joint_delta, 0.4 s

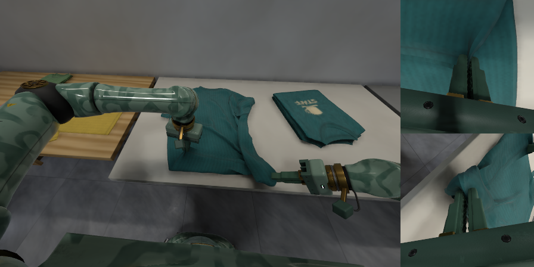R joints 73 90 -95 134 -76 34 -158, 339 -222 69, 19 74 -65, 17 63 76, 5. L joints 93 27 -95 106 117 -103 101, 435 83 54, -6 2 -100, 19 98 1, 3. Torso joints 279. Base. Camera 165 6 487, 62 5 -78, 8 -100 0

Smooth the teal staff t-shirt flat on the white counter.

R504503505500506508496501 L505507502512497502504497 B500500500
